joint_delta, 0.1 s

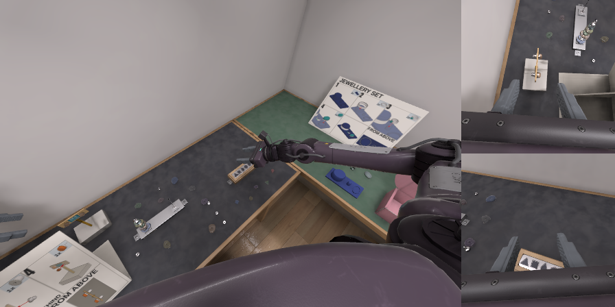R joints 57 65 -93 96 -8 8 -117, 555 -188 999, 53 62 -58, 76 -64 1, 55. L joints 99 91 -112 73 -68 38 -164, 417 539 1087, 29 -49 -82, -86 -50 0, 55. Torso joints 899. Base. Head -15 52. Camera 128 -18 1602, 59 -16 -79, -26 -97 0

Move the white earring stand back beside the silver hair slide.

done
